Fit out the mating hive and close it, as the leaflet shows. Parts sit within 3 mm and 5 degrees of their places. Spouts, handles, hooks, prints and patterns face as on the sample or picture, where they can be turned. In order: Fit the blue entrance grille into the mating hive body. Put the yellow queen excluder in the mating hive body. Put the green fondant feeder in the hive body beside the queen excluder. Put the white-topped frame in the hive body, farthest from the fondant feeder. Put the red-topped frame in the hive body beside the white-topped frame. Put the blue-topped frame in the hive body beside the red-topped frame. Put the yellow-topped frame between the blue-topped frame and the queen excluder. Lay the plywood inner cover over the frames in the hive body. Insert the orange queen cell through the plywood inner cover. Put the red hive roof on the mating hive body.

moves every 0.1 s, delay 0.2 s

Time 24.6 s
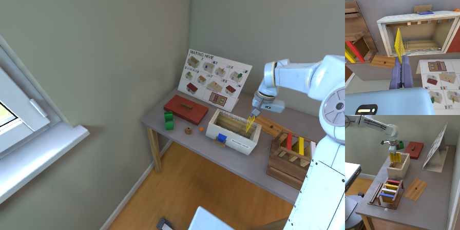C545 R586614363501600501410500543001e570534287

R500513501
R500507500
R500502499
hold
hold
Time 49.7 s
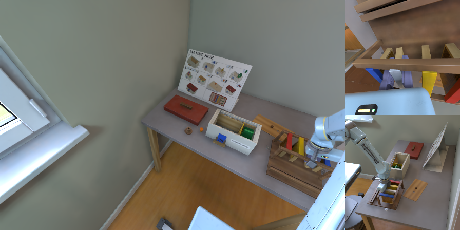C546 R647647326518598489417521552015e593543290

R494492504512500518492
R493491504513500519491
R494491504513500519490
R494491504512501518490
R495491504510501516490
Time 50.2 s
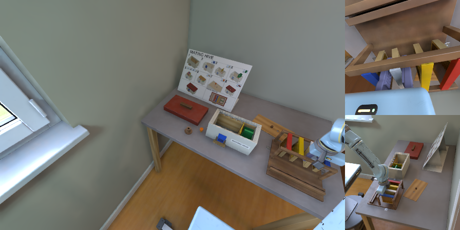C546 R645646328496600504415494553021e602543282

R495492503509500514490
R496493503508500511490
R496494502506500508490
R497495502504500506490
hold
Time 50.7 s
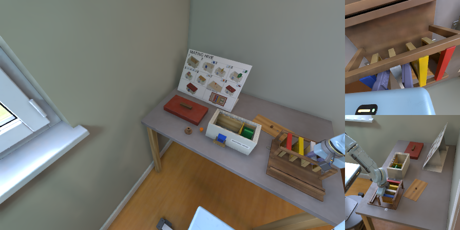C545 R644645329479597514418475551025e610544275

hold
R498500501498500498510
R500503500493500491500
R503507497491500487500
R505507496492500487500
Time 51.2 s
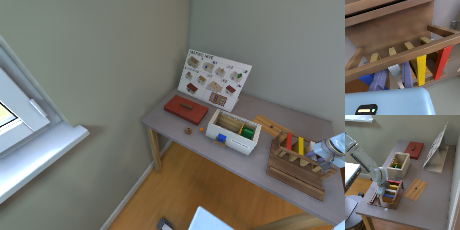C545 R644645329482598512417478552034e610544276

R504507497492500488500
R504507497493501489491
R503507497496500493500
R502505498
R502503499
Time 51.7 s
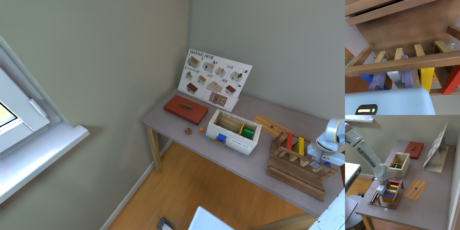C545 R646648328505600498415505553027e600543285

R501502499500501500476
hold
hold
R501500500499500500500
hold
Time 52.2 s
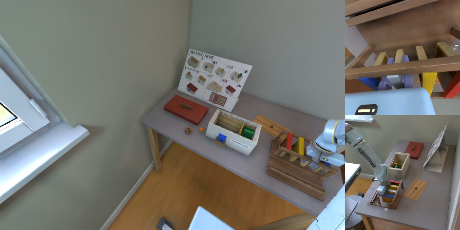C545 R646649327505600498415505553017e600544285

hold
hold
R500499500
R500498500499500498500
R502497499496500494500
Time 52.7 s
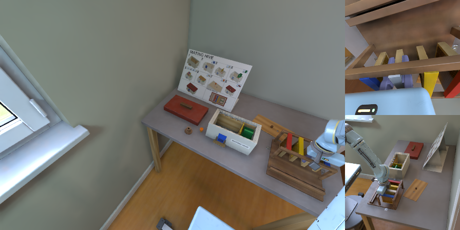C545 R646649327505600498415505553015e600544285

R504496498493500490500
R505495497491500486500
R506495496489500484500
R507494496489501483500
R507494496490501485500
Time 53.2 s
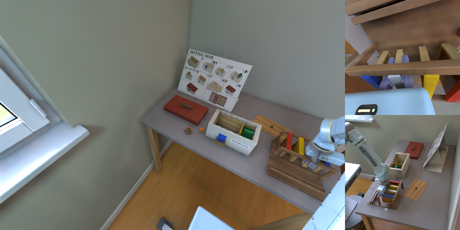C545 R647649327513599493416514552015e597544288

R504494498495500492500
R501494500500500500500
R498495502504500506500
R495494503507500511500
R494494504509500515500
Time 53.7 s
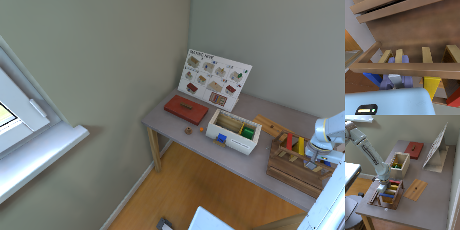C545 R647649326517598490417520552015e594544290

R493493505511501517500
R491492506513501521500
R491492506514500521500
R492491506513500520500
R493492505511500517500
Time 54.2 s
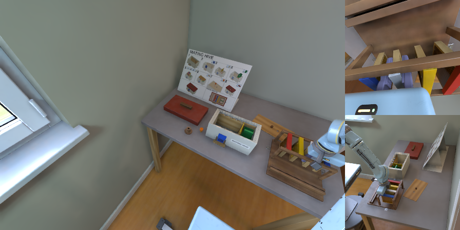C545 R645649328497600502415496553020e602544283

R495493504508500512500
hold
hold
R497494503504500506500
R497494502503500505500
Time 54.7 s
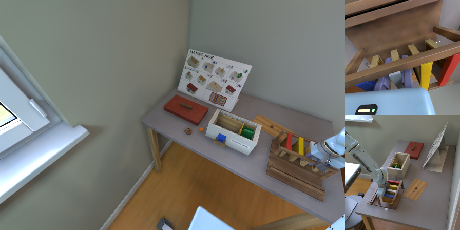C545 R644648329484598511417481552022e609545278

R500495501500500501500
R503495499497500496500
R505495497495500492500
R507495496493500489500
R509495495491501486500
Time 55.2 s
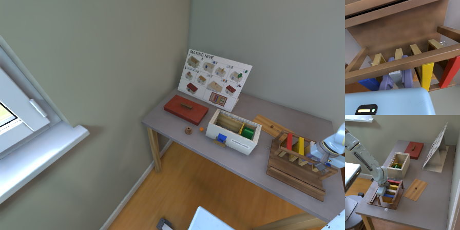C545 R645648328491599507416489552015e607544279

R510494494489501483500
R512494493488500481500
R513493492487500479500
R514492491486500478500
R515492491488501480500
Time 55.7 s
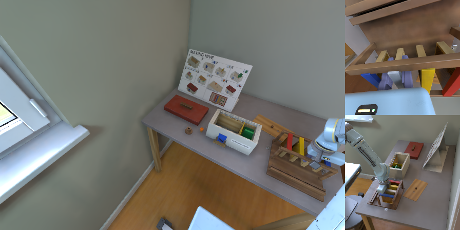C546 R646648327509599495416510553017e599543285

R512492493494501490500
R508492495501501501500
R504492497505500507500
R502493499506500509500
R500492500508501512500
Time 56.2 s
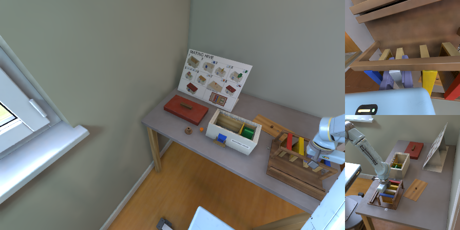C546 R647647327512599493416514552015e596543288

R498491502511501516500
R497491503513500519500
R497490503513500519500
R501492500506500509500
R505494497498501496500
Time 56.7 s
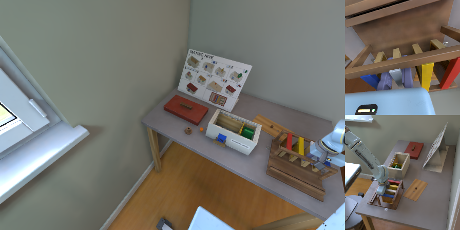C545 R645647328492600505415490552019e604544281

R507495496494501490500
R508495495493500488500
R509495494492500486500
R511495493489501483500
R513495492488501481500
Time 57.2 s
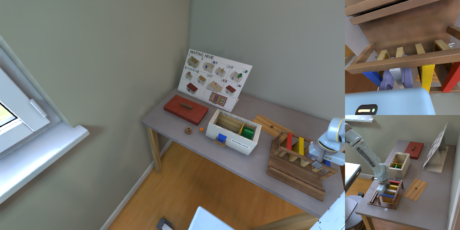C545 R646647327505600497415506552015e600543283

R514494491487501480500
R511494493493501489500
R507494495500500500500
R504494498505500507500
R501494500507501511500
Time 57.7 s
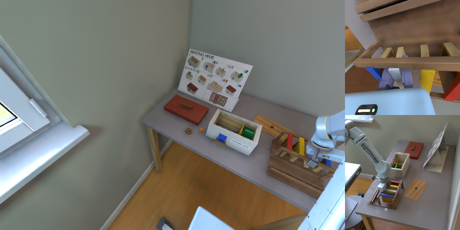C546 R647646326517598490417520552015e593543289

R499493501510501514500
R498493502511500516500
R498493502511500516500
R498493502510500515500
hold
